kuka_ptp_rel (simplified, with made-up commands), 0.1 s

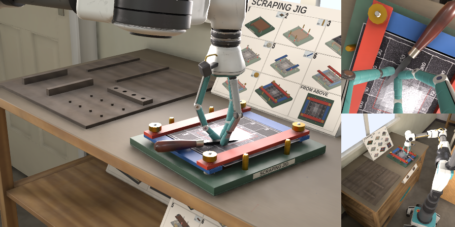R joints 57 89 -66 114 86 -82 -33, 418 -522 49, -2 1 -100, 51 86 0, 6, tips 0 -13 199, 1 5 198, -8 4 199. Torso joints 374. Base. Camera -530 -983 508, 80 49 -36, 52 -85 0

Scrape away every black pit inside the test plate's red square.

PTP_REL {A1 2.55, A2 0.25, A3 -2.32, A4 0.26, A5 0.44, A6 0.21, A7 0.81}
GRIP(0.0)
